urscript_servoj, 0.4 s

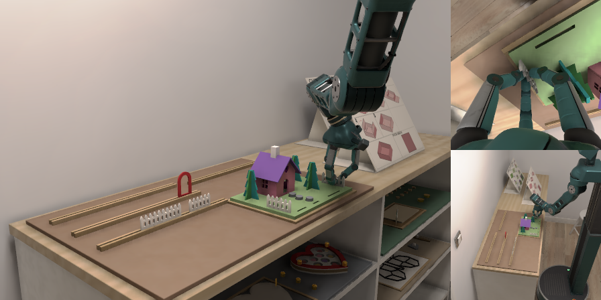R joints 52 25 67 -33 -98 -79, 312 -367 840, 11 3 -99, 91 41 11, 7, tips 0 -9 153, 13 8 152, -9 5 152. Torso joints 766. Base. Camera -107 744 1193, 56 -80 -23, -82 -57 -1
servoj([0.9032, 0.4337, 1.1650, -0.5825, -1.7133, -1.3707])
rq_move(243)
set_thumb([0.000, -0.009, 0.153])
set_index([0.013, 0.008, 0.152])
set_middle([-0.009, 0.005, 0.152])
set_torso([0.766])
set_base([0.000, 0.000, 0.0000])

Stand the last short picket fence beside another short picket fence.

servoj([0.9015, 0.4325, 1.1731, -0.5838, -1.7208, -1.3734])
rq_move(219)
set_thumb([0.000, -0.019, 0.153])
set_index([0.017, 0.010, 0.152])
set_middle([-0.015, 0.009, 0.152])
set_base([0.000, 0.000, -0.0004])
